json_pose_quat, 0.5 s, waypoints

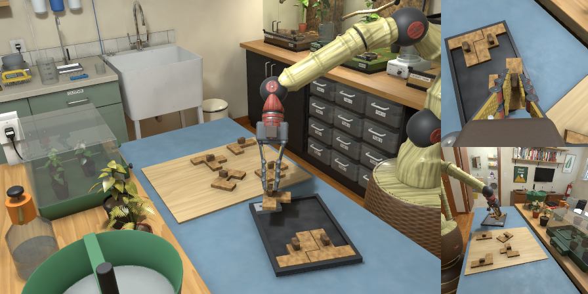R 546 252 900, 5 56 -83, 100 -7 2, 15. Base. Camera 560 1257 1524, 11 -89 -44, -99 -9 -6
{"arm": {"position": [0.546, 0.252, 0.900], "rotation": [0.193, -0.698, -0.654, -0.220], "gripper": 0.015}, "base": [0.000, 0.000, 0.000]}

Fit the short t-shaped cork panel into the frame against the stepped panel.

{"arm": {"position": [0.537, 0.369, 0.878], "rotation": [0.225, -0.591, -0.750, -0.193], "gripper": 0.007}}
